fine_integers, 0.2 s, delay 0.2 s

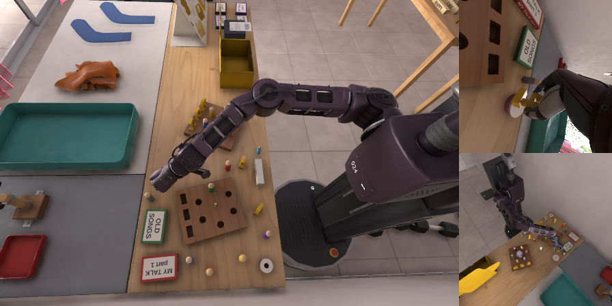R 706 -107 86, 29 -50 -82, 70 70 -18, 18, tips 13 18 104, 12 59 105, 6 38 53, -8 36 47, -18 35 42. Camera 554 181 775, -10 -46 -88, -99 14 4
70577,-10707,8570,9354,24450,-5205,1833,1265,1764,10431,1203,5899,10499,566,3816,5260,-815,3572,4681,-1842,3477,4235

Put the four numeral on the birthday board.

69305,-8783,9250,5526,24728,-3721,287,1390,3161,10129,1391,4555,10137,566,3817,5252,-820,3588,4656,-1816,3479,4233
